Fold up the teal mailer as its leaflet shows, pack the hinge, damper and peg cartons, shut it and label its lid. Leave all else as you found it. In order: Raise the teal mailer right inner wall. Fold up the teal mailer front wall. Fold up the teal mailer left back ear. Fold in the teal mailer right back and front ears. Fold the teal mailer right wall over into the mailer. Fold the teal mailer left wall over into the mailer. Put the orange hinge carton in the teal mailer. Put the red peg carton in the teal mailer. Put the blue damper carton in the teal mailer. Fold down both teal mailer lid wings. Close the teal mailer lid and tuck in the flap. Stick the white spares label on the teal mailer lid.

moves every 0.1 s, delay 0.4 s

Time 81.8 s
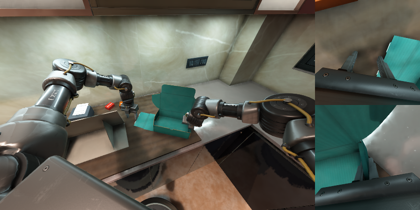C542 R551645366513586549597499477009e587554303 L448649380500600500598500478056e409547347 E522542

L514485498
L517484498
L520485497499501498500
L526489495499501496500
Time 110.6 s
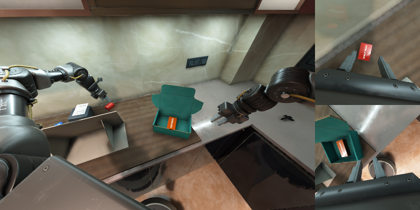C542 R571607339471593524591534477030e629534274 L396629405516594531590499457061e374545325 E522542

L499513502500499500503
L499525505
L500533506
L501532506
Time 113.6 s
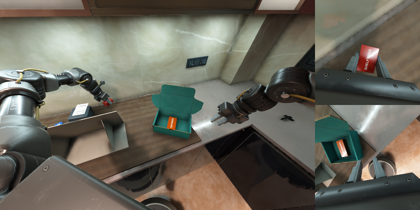C542 R571607339471593524591534477030e629534275 L397634408515594531591500458043e377548328 E522542

L559502469499501496500
L560501469499500495500
L560501468499500495500
L561499469499500494500
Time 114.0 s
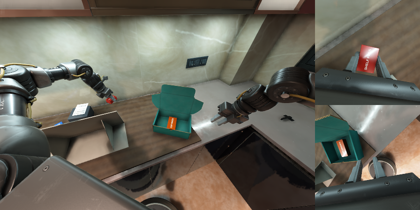C542 R571607339471593524591534477030e629534275 L413623400518594530590497457043e374544325 E522542

L561498470499499493500e518497514
L560496471500498493500e523494516
L560494472500497493500
L561492473500497494500
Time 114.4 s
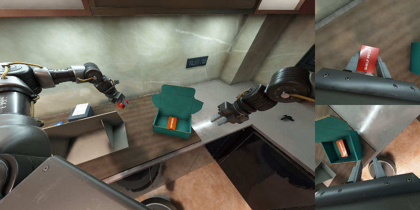C542 R571607339471593524591534477030e629534275 L440624386524593529590491457043e379543329 E522542

L561491475500497495500
L563491477500496496500
L562491480500496498500e562487523
L562491482499496501500e572481520
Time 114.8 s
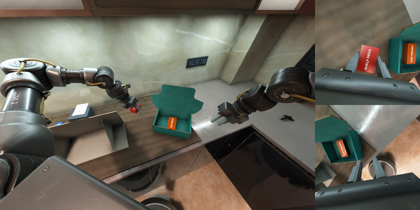C542 R571607339471593523591534477030e629534275 L462622376531590530590483459043e386541335 E522542

L562491484499495504500e581479515
L561492486499495506500e587481507
L562493488500495508500
L559495490500495510500
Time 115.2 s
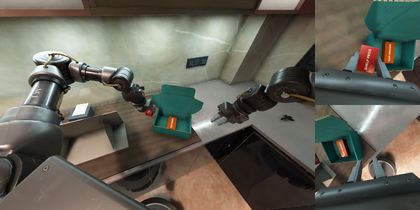C542 R571607339471593524591534477030e629534275 L491618367533589532591479465043e414536347 E522542

L557497490500495510500
L548504492500496509500
L538511494500497508500
L521518497500498505500
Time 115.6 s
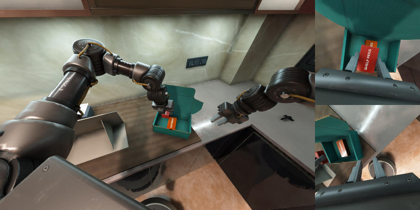C542 R571607339471593524591534477030e629534275 L516615362522592533595487472043e450529348 E522542

L508519500
L501513501
hold
L500500499
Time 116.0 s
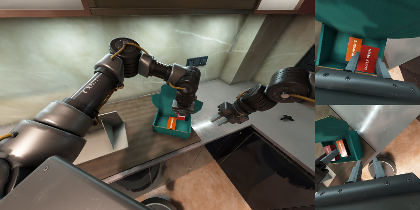C542 R571607339471593524591534477030e628534275 L533617360510594533597498477043e471530344 E522542

hold
hold
hold
L499513502
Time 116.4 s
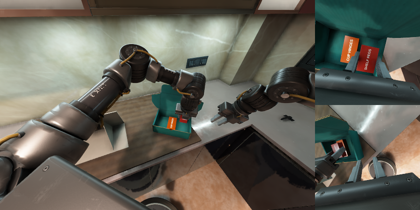C542 R571607339471593524591534477030e629534274 L536623360508594533597500478043e476534342 E522542

L500526503e505516501
L500537503e507523501
L502539503
L501537502
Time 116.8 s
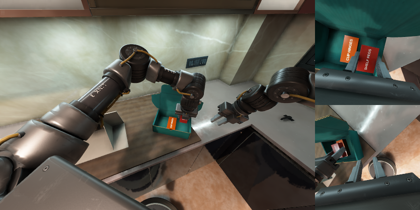C542 R571607339471593524591534477030e629534275 L536623359508594534597500477043e475534343 E522542

L500530502
L499522501
L500515500
L500507501
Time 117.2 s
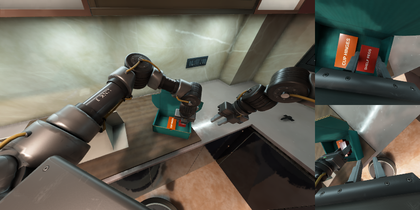C542 R571607339471593524591534477030e629534275 L536636361508594533597500478043e478543343 E522542

hold
L500500500
hold
hold
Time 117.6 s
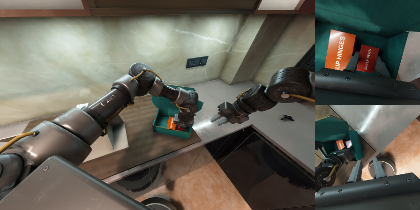C542 R571607339471593524591534477030e629534275 L536646361508594533597500477043e479550343 E522542

R507499500501494497500 L500500500500500500507
R515498500502488495500 L500499500
R520497501502484493500 L500496499
R521498501502483493500 L500490499
R521497501501482492500 L499479499
